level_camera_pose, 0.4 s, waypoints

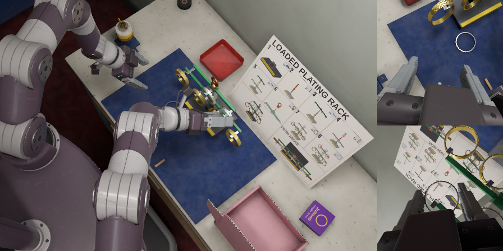R 112 1190 443, 92 37 13, -38 78 49, 63. L -141 1254 623, 55 83 0, -3 2 -100, 80. Base. Camera 1387, 1 94 34, 100 -1 0
R528798361592537513462578549063 L465814406555583500497502400080 B500500500

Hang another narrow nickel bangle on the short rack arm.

R528801361592537513462578549080
